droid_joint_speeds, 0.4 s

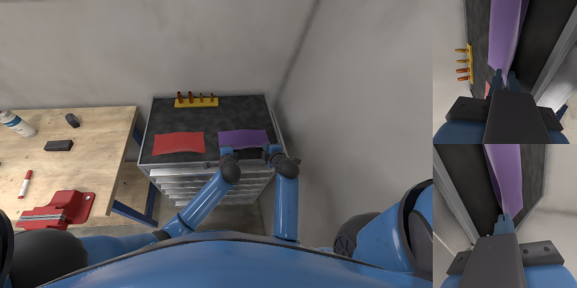R joints 10 -15 124 10 -57 -102, 509 -259 980, 79 1 -61, 61 0 79, 2. L joints -48 4 105 -39 -72 -42, 509 -61 982, 80 0 -60, -60 -1 -80, 16. Torso joints 744. Base. Camera 100 -3 1657, 54 -3 -84, -5 -100 0

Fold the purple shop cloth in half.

[0.00, -0.02, 0.05, 0.00, -0.03, 0.00, 0.83, -0.02, -0.01, 0.05, 0.00, -0.04, -0.01, 0.83, 0.000, 0.000, 0.000, 0.000]
